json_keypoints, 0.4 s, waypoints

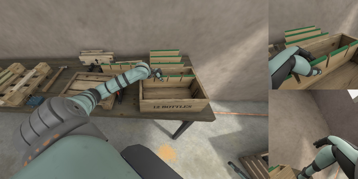R 344 -190 949, 71 70 -12, 70 -66 27, 81, tips 13 -10 103, 18 89 104, 3 90 105. L 567 243 889, 28 -58 -76, -86 -50 6, 4, tips 13 -26 106, 19 -42 100, 4 -42 98. Base. Head 40 46. Camera 114 53 1370, 44 45 -78, 64 -76 -8
{"right": {"points": [258.9, -273.4, 963.4, 308.6, -156.5, 935.3, 378.9, -223.2, 962.4], "thumb": [12.6, -10.3, 103.3], "index": [17.8, 89.0, 104.3], "middle": [3.4, 89.6, 105.3]}, "left": {"points": [533.2, 312.1, 980.8, 556.8, 236.6, 889.9, 577.2, 248.5, 888.3], "thumb": [12.9, -25.7, 106.2], "index": [18.6, -42.3, 100.1], "middle": [3.5, -41.7, 97.5]}, "base": [0.0, 0.0, 0.000], "head": [0.700, 0.799]}

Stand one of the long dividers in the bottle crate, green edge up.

{"right": {"points": [258.7, -273.5, 963.3, 308.5, -156.6, 935.3, 378.8, -223.3, 962.5]}, "left": {"points": [530.5, 327.3, 1049.0, 543.3, 245.4, 958.9, 585.4, 270.0, 955.8], "thumb": [13.2, -16.1, 105.2], "index": [18.5, -59.5, 104.7], "middle": [3.5, -58.6, 103.6]}, "base": [0.0, -0.1, 0.000]}
